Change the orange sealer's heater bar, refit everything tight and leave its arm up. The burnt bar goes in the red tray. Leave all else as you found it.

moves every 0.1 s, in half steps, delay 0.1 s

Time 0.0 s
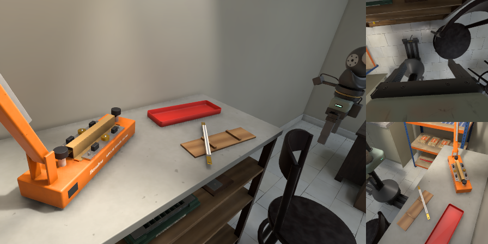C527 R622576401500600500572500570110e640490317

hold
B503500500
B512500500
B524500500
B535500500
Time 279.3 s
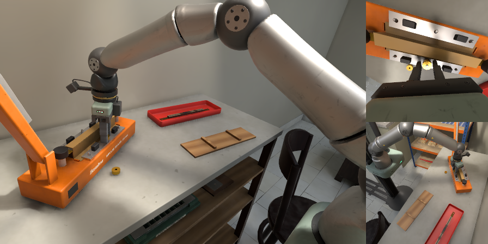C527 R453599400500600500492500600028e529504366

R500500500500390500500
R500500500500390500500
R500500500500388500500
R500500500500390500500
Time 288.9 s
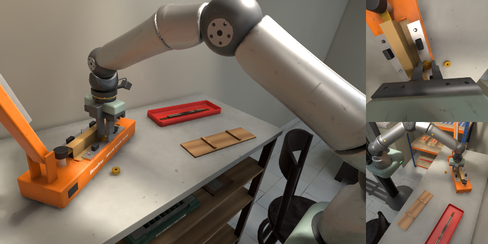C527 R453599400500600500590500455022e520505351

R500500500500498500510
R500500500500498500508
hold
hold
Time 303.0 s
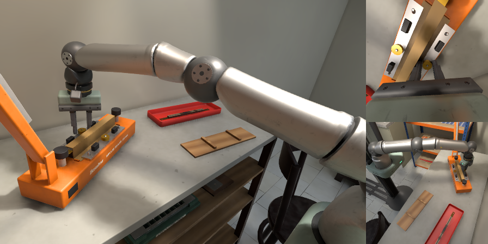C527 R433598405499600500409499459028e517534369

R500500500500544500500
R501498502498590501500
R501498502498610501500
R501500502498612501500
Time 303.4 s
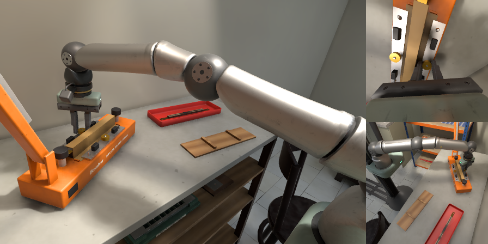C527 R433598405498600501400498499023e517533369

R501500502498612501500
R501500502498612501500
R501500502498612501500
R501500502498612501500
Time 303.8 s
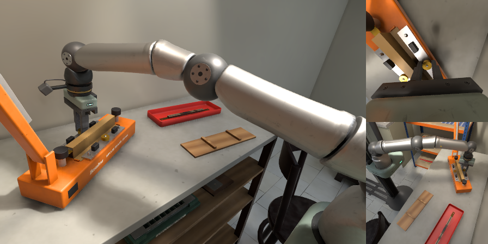C527 R433598405498600501434498575023e516533368

R501500502498612501500
R500500500498612501500
R500500500498612501500
R501500502497612499500
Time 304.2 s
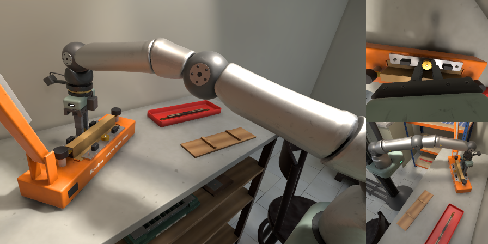C527 R433598405498600501503499600022e516531366

R499500503497612499500
R499500503498610501500
R499500503498610501500
R499500503498612501500
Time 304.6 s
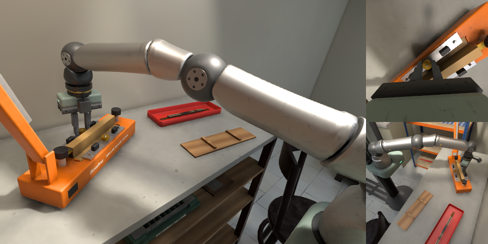C527 R433598405499600501577500563022e515532365

R499500503498612501500e504498502
R501500502499610503500
R501500502499612503500
R501500502498612501500
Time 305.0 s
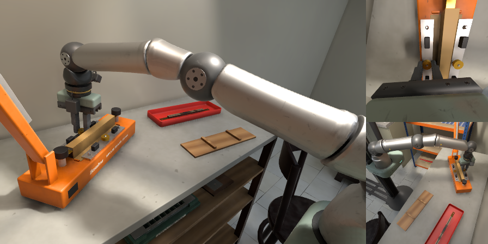C527 R433599405499600501596501473022e515532364

R502500503497612502500
R502500503498612501500
R502500503498612501500
R501500502500604500500
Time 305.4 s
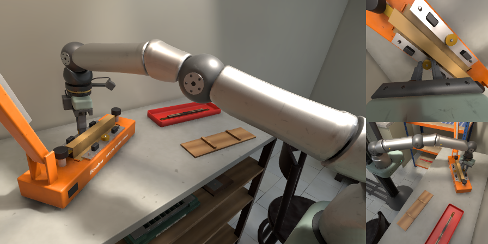C527 R433599405499600500552501414022e514533363

R501500502500564500500
hold
hold
hold
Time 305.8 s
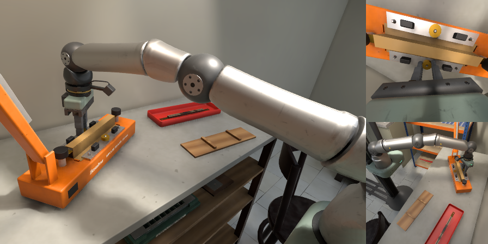C527 R433599405498600501504501400022e514532363

R503500501502452499510
R503500501502404499506
R501500502502388499500
R502500503502388499500
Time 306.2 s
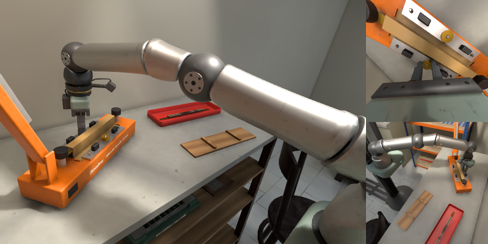C527 R433599405498600500548501412022e514532363

R502500503503386498500
R502500503504386499500
R500500500503388501500
R499498498502388499500
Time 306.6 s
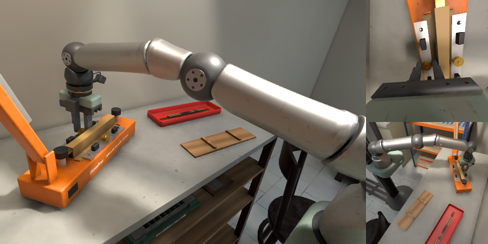C527 R433599406498600501598502479028e515532364

R500500500502388499500
R500500500502390499500
R500498500502390499500
R499500498502388499500
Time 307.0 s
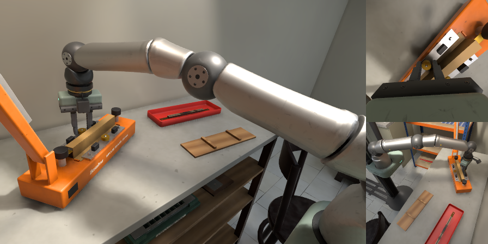C527 R433598405498600501580501560028e515531365

R500500500502388499500
R500500500502390499500
R500500500502390499500
R502500499502388499500
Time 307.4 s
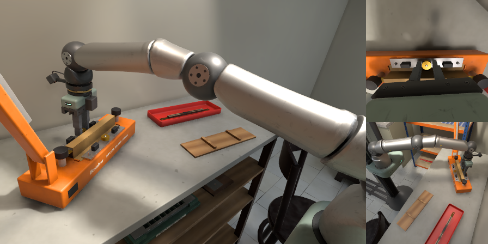C527 R433598405498600501517499598028e516532366

R500500500502388499500
R500500500502390499500
R500502500502390499500
R500500500502388499500
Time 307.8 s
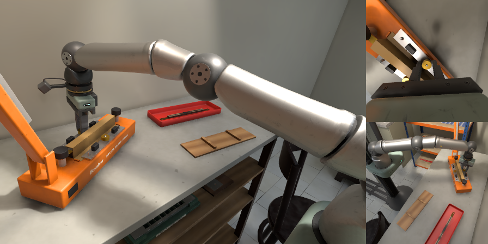C527 R433598405499600501437499578028e516533367

R500500500502388499500
R500500500502390499500
R500498500500390500500e508506509
R500500500500396500500
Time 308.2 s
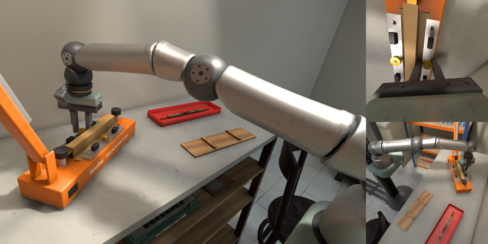C527 R433598405499600501400499503028e516533368

R500500500501436502500
R500500500501486502472
R500498500500544500500
R501500502499590498500
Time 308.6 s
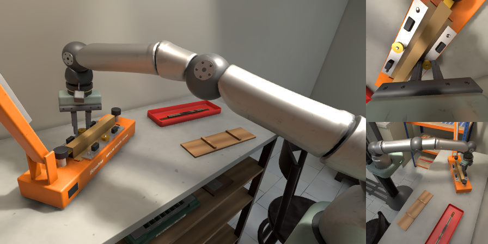C527 R433598405498600500408498461023e518533370

R501500502498610501500
R501500502498612501500
R501500502498612501500
R501500502498612501500
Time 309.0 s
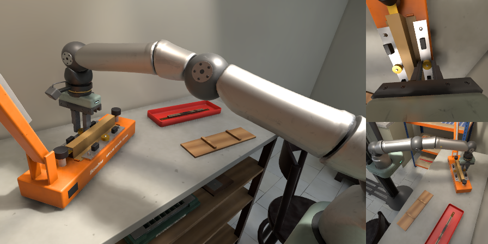C527 R433598405498600501409498541023e517533369

R501500502498612501500
R501500502498612501500
R501500502497610499500
R501500502497610499500
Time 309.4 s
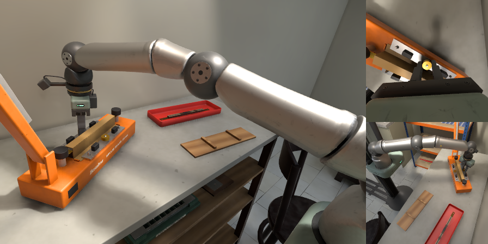C527 R433598405498600501471499596023e516532367

R501500502498612501500
R501500502498612501500
R501500502497612499500
R501500502497612499500
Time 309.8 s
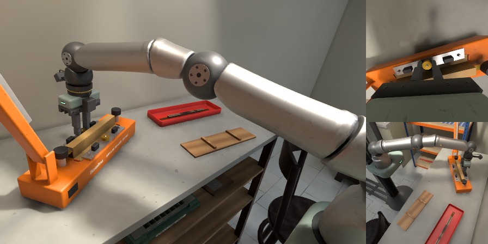C527 R433598405498600501544500590023e516532366

R501500502498610501500
R501500502498610501500
R501500502498612501500
R501500502498612501500
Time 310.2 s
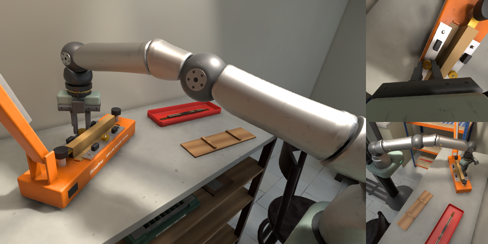C527 R433598405499600501597501526023e515532365

R501500502498612501500
R501500502498610501500
R501500502498610501500
R500500500498612501500
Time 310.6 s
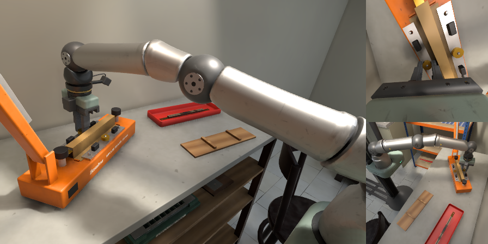C527 R433598405499600501576501435022e514533363

R500500500498612501500
R500500500498604501500
R498500501500564500500
hold
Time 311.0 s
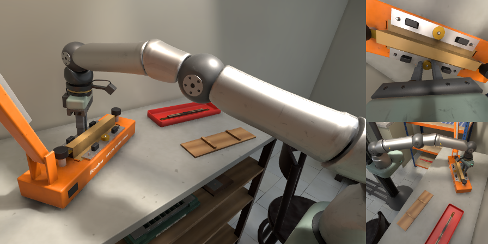C527 R433598405499600500508500400022e514532362

hold
R498500501501500502500
hold
hold
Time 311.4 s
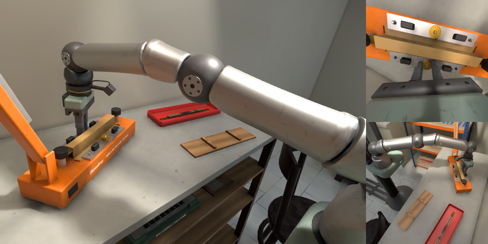C527 R433598405499600500504501400022e514532362

R498500501502454499510
R498500501503406501506
R500500500503392501500
R500500500502392499500
